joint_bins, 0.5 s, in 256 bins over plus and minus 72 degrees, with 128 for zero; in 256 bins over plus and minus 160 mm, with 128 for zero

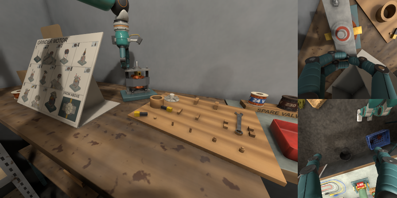R joints 78 111 -53 131 113 -88 -47, 304 -358 195, 0 0 -100, 0 100 0, 126, tips 0 -75 146, 12 74 147, -12 74 147. L joints 101 94 -95 87 -73 81 -117, 454 492 139, 1 0 -100, -63 -78 0, 1, tips 0 11 130, 12 -10 131, -12 -3 129. Torso joints 471. Base. Head 44 23. Camera 174 65 198, 66 65 -38, 70 -71 0

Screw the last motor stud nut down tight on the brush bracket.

128 128 128 128 128 128 128 255 128 128 128 128 128 128 128 128 128 130 127 125 130 128 127 235 13 128 132 129 128 126 129 128 125 130 129 128 128 128 128 128
